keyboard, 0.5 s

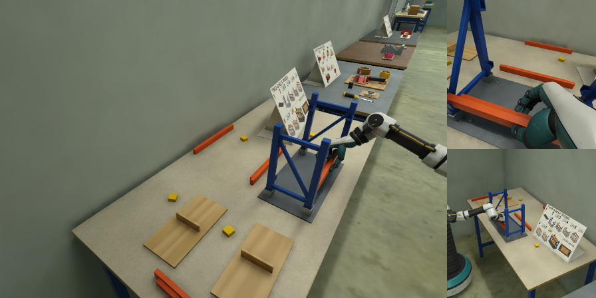R 393 580 751, -30 86 -41, -81 0 59, 21, tips 15 29 124, 23 65 125, 6 65 125, -10 43 56, -22 42 51. Base. Camera 679, 0 56 83, 100 0 0

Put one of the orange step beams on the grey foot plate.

> f4 s1 z3 thumb -3 -24 7 index 2 14 4 middle 1 12 4
